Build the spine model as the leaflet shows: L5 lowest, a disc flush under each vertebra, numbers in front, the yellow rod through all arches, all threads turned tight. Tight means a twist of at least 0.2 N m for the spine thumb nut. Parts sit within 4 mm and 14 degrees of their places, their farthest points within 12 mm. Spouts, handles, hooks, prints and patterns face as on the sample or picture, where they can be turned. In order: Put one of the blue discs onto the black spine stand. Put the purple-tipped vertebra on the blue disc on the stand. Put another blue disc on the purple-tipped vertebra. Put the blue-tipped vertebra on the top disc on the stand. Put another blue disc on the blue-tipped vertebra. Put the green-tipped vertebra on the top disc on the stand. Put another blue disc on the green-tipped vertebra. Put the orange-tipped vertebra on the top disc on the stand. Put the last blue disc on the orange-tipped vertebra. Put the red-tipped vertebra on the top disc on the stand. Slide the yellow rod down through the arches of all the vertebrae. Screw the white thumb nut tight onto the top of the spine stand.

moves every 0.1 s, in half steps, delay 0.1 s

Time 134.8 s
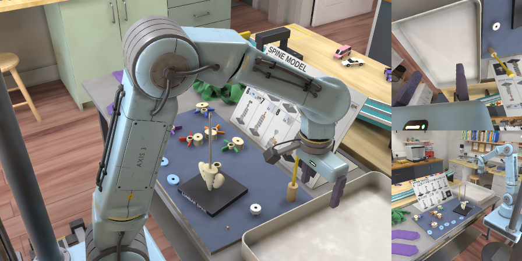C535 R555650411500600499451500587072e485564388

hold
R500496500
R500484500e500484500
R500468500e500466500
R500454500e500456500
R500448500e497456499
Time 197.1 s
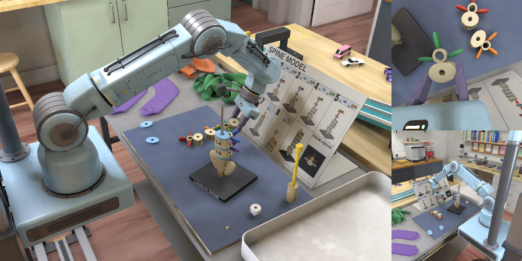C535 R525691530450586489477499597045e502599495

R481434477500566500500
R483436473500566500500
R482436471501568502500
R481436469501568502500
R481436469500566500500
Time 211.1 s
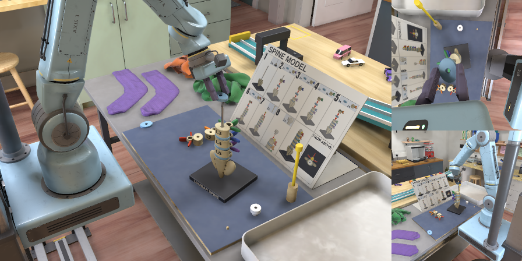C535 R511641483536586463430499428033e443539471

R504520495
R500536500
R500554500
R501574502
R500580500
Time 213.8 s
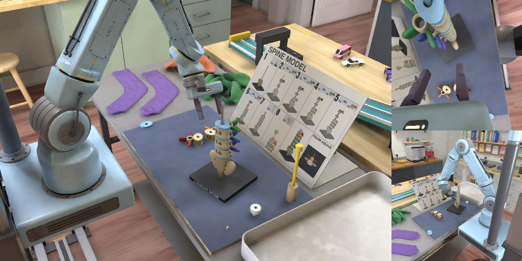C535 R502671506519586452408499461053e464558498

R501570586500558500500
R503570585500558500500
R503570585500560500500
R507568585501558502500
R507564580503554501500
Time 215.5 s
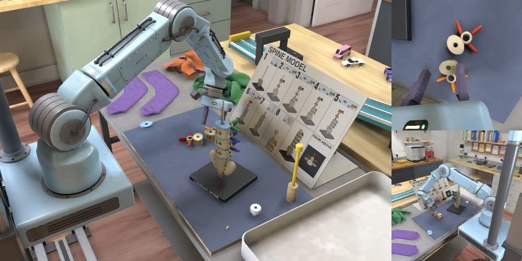C535 R503703544474585455413500549053e483600522

R500540500
R500536500
R501528502
R500516500
hold
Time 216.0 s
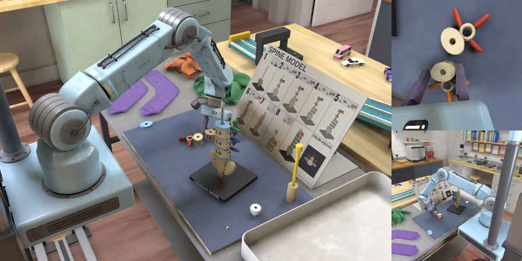C535 R503713544474585455412499548053e485607524

hold
hold
R500500500500500500460
R500500500500500500460
R500500500500500500460
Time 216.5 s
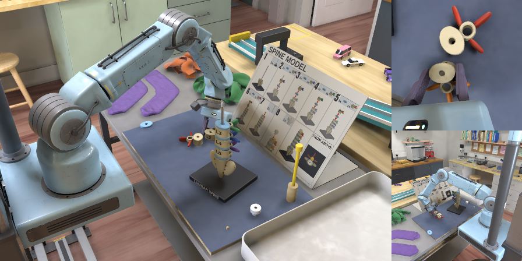C535 R503713544475585455412499548047e485608524

R500500500500500500460
R500500500500500500490
R500500500500500500490
R500500500500500500490
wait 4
R500478500
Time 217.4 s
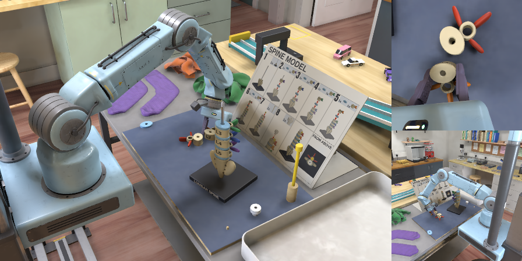C535 R503713544474585455412499548043e485608524

R501452494
R506428480500504500500
R510414463500508500500
R511406453500510500500
R511404449500510500500
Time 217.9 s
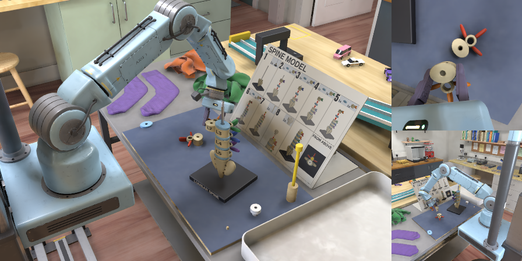C535 R505699539473586456414500551043e483595519

R513404448500510500500
R513404445498510501500
R513404445498510501500
R513406445500510500500
R515408444500512500500
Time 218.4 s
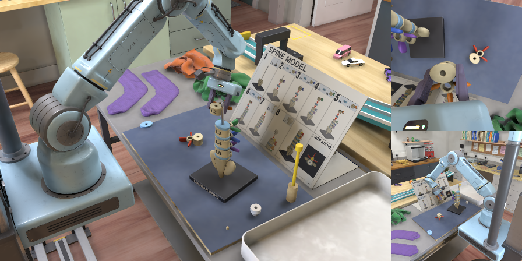C535 R508673525469586458419500559043e480575505

R516408441498512501500
R516410438498510501500
R516414434500510500500
R518422426500512500500
R518436426501512502500
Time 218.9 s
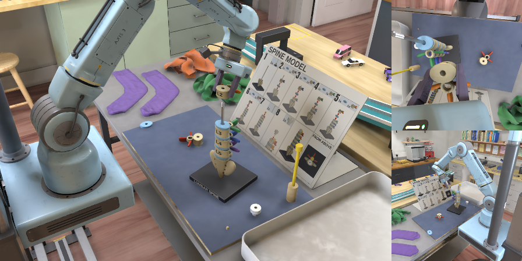C535 R512648508465586462426500567043e473560490

R516462438501508502500
R511484453498504501500
R507498477
R502500492
hold
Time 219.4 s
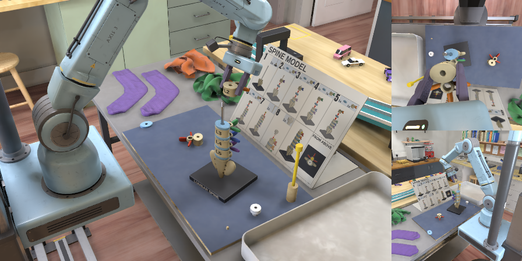C535 R516639494462585464431499572043e471555482

hold
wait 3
R487502487
R475506475
R474508473
R481512481
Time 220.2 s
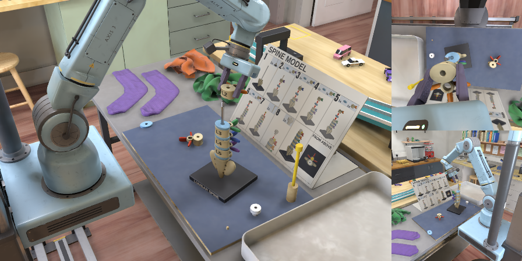C535 R513640491462585464430500572043e469554480

R489514490
R495518496
R500532500
R500548500e524516501
R500564500
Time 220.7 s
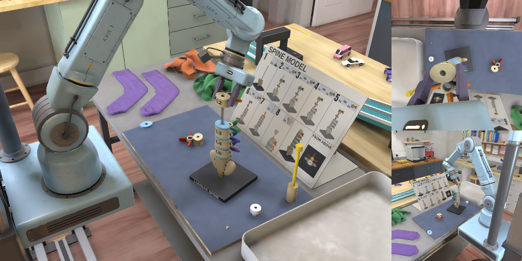C535 R510645489462585464430500572043e469553480

R500570500
R501556502
R501534502
R500514500
hold
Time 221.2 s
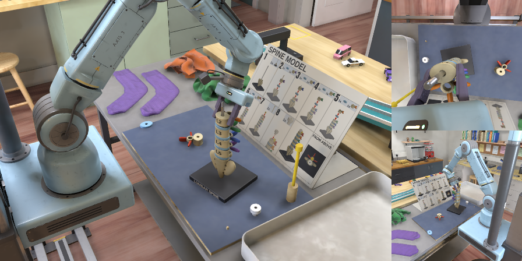C535 R510660489462585464431499572043e477559482

hold
R500502500502500499511
hold
hold
hold
R498500501
